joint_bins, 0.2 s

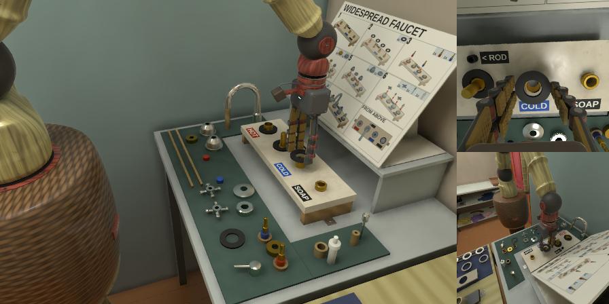R joints -13 33 26 80 0 41 -1, 656 145 100, -1 0 -100, 24 -97 0, 54. Torso joints 253. Camera 398 -597 599, 8 83 -55, 100 -10 -1

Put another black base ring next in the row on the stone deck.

128 130 129 127 128 126 128 97 128
